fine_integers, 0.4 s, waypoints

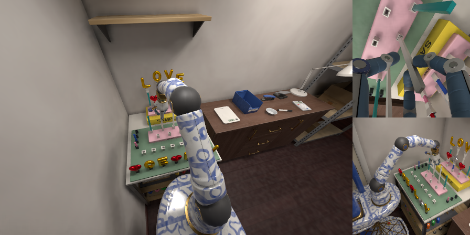R 644 89 228, 20 11 -97, 98 -2 20, 23, tips 0 -29 146, 15 3 141, -14 4 141. Base. Head -14 45. Camera 19 131 814, 68 -17 -71, -24 -97 0
64380,8949,22764,21691,21577,3417,2287,0,-2871,14649,1478,288,14090,-1407,368,14060,0,0,0,-2453,7869

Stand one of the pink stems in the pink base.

64127,9230,29292,21751,21618,3360,3514,0,-2852,14643,2270,1194,14525,-2320,1287,14544,-1,-6,-2,-2449,7869
